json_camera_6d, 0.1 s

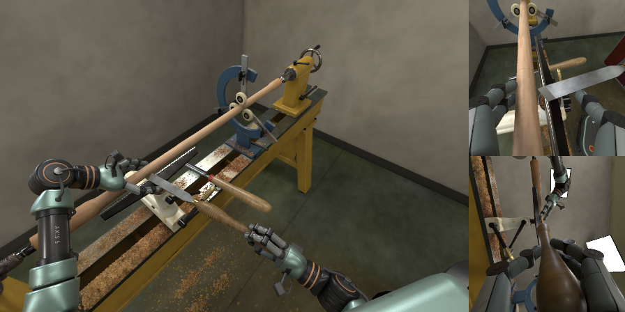R 39 203 559, -84 -48 27, 13 -65 -75, 12, tips 0 -15 143, 12 13 144, -12 15 146. L -262 65 666, 60 7 79, 61 60 -51, 90, tips 0 54 145, 12 -53 146, -12 -53 147. Base. Head -17 46. Camera 1659, 0 -70 -72
{"right": {"position": [0.039, 0.203, 0.559], "rotation": [-0.531, 0.592, -0.607, 0.129, -0.651, -0.748], "gripper": 0.012, "thumb": [0.000, -0.015, 0.143], "index": [0.012, 0.013, 0.144], "middle": [-0.012, 0.015, 0.146]}, "left": {"position": [-0.262, 0.065, 0.666], "rotation": [0.516, -0.794, -0.321, 0.608, 0.604, -0.515], "gripper": 0.090, "thumb": [0.000, 0.054, 0.145], "index": [0.012, -0.053, 0.146], "middle": [-0.012, -0.053, 0.147]}, "base": [0.000, 0.000, 0.000], "head": [-0.299, 0.801]}

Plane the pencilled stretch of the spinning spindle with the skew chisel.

{"right": {"position": [0.042, 0.200, 0.561], "rotation": [-0.531, 0.592, -0.607, 0.129, -0.651, -0.748], "gripper": 0.000, "thumb": [0.000, 0.006, 0.133], "index": [0.012, -0.002, 0.138], "middle": [-0.012, -0.003, 0.138]}, "left": {"position": [-0.257, 0.065, 0.669], "rotation": [0.513, -0.799, -0.315, 0.607, 0.597, -0.525], "gripper": 0.075, "thumb": [0.000, 0.054, 0.145], "index": [0.012, -0.048, 0.147], "middle": [-0.012, -0.049, 0.147]}, "base": [0.000, 0.000, 0.000], "head": [-0.299, 0.800]}
